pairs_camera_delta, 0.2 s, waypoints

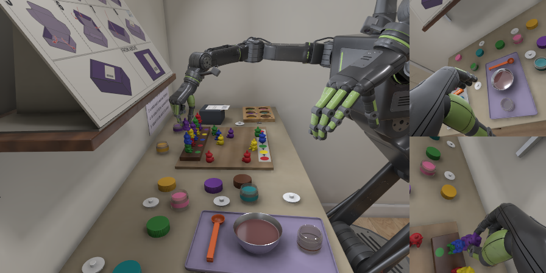R -69 -53 983, 9 93 37, -76 30 -58, 8, tips 15 31 125, 15 64 125, 7 44 65, -10 42 57, -22 41 52. L 259 -19 506, 6 93 37, 99 -11 12, 96, tips 15 12 123, 21 -106 124, 4 -106 125, -13 -107 122, -28 -104 102. Base. Camera 458, -6 -93 -37

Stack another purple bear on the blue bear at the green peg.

R: position x=+0 y=+2 z=+0 rotation rx=+0.5 ry=-0.1 rz=+0.2 grip=-8 thumb thumb_x=+0 thumb_y=+7 thumb_z=-1 index index_x=+1 index_y=-7 index_z=-1 middle middle_x=+0 middle_y=+0 middle_z=+1 ring ring_x=+0 ring_y=+0 ring_z=+0 little little_x=+0 little_y=+0 little_z=+0 | L: position x=+0 y=+0 z=+0 | base forward=+0 left=+0 turn_left=+0.0
